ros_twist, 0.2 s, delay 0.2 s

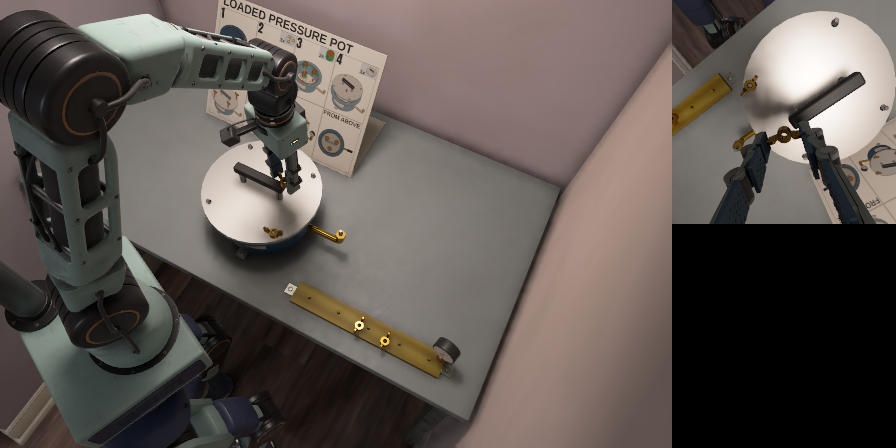R 399 95 222, 0 -1 -100, -5 100 -1, 39. Camera 124 -408 1072, 30 37 -88, 78 -62 0

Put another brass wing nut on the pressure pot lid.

twist: {linear: {x: 0.024, y: 0.231, z: 0.057}, angular: {x: -0.01, y: -0.02, z: 1.51}}
gripper: {position: 0.029}
